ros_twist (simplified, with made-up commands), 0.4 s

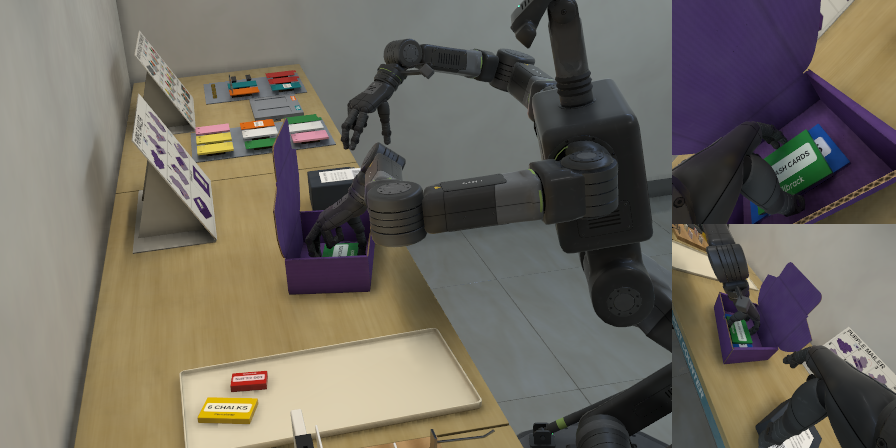R 482 -292 983, 12 13 -98, 66 73 18, 96, tips 15 -12 123, 23 104 125, 6 106 125, -10 40 66, -22 39 60. L 530 -23 828, 0 1 -100, -100 -5 0, 78, tips 15 -1 124, 24 -94 125, 6 -94 125, -10 -43 56, -22 -41 51. Base. Camera 258 1755 1643, 14 -91 -38, -99 -12 -8

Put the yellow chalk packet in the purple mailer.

right_twist: {linear: {x: 0.000, y: 0.000, z: 0.000}, angular: {x: 0.00, y: 0.00, z: 0.00}}
right_gripper: {position: 0.096}
right_thumb: {thumb_x: 0.000, thumb_y: 0.000, thumb_z: 0.000}
right_index: {index_x: 0.000, index_y: 0.000, index_z: 0.000}
right_middle: {middle_x: 0.000, middle_y: 0.000, middle_z: 0.000}
right_ring: {ring_x: 0.000, ring_y: 0.000, ring_z: 0.000}
right_little: {little_x: 0.000, little_y: 0.000, little_z: 0.000}
left_twist: {linear: {x: 0.001, y: 0.000, z: 0.004}, angular: {x: 0.00, y: 0.00, z: 0.00}}
left_gripper: {position: 0.085}
left_thumb: {thumb_x: 0.000, thumb_y: 0.000, thumb_z: 0.000}
left_index: {index_x: 0.000, index_y: 0.000, index_z: 0.000}
left_middle: {middle_x: 0.000, middle_y: 0.003, middle_z: 0.000}
left_ring: {ring_x: 0.000, ring_y: 0.003, ring_z: 0.021}
left_little: {little_x: 0.000, little_y: 0.003, little_z: 0.017}
cmd_vel: {linear: {x: 0.000, y: 0.000}, angular: {z: 0.000}}
